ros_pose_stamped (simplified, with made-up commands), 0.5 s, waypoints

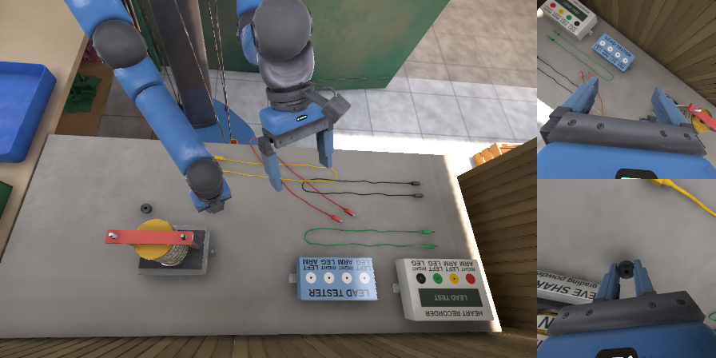R 604 -29 33, 0 0 -100, -19 98 0, 27. L 685 140 368, 58 10 -81, 18 -98 1, 94. Camera 835 -9 780, -33 20 -92, 29 95 10
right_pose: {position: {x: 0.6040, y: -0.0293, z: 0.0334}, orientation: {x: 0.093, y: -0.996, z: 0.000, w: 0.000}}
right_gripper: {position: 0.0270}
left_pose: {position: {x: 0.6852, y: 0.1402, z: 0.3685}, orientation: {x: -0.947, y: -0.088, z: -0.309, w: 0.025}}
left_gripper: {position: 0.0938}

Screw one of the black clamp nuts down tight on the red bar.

right_pose: {position: {x: 0.6205, y: -0.0422, z: 0.1238}, orientation: {x: 0.378, y: -0.926, z: 0.000, w: 0.002}}
right_gripper: {position: 0.0000}
left_pose: {position: {x: 0.6848, y: 0.1399, z: 0.3689}, orientation: {x: -0.947, y: -0.088, z: -0.309, w: 0.025}}
